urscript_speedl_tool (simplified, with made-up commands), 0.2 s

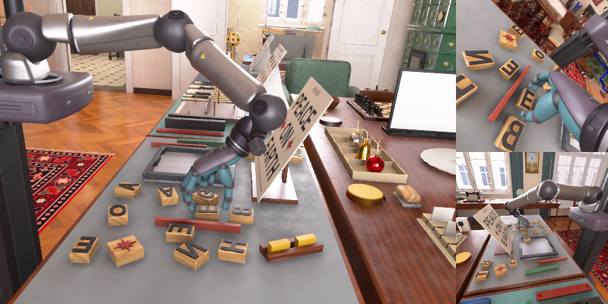R -22 399 711, 0 100 0, -100 0 -2, 57, tips 15 10 125, 24 83 125, 7 83 125, -10 40 66, -21 39 59. Base. Camera 434, 2 36 93, 100 -5 0

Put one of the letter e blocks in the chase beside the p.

speedl(in_tool([0.000, -0.001, 0.012, 0.00, 0.00, 0.00]), a=5)
rq_move(125)
set_thumb([0.000, 0.000, 0.000])
set_index([0.000, -0.005, 0.000])
set_middle([0.000, -0.005, 0.000])
set_ring([0.000, 0.000, 0.000])
set_little([0.000, 0.000, 0.000])
set_base([0.000, 0.000, 0.00])
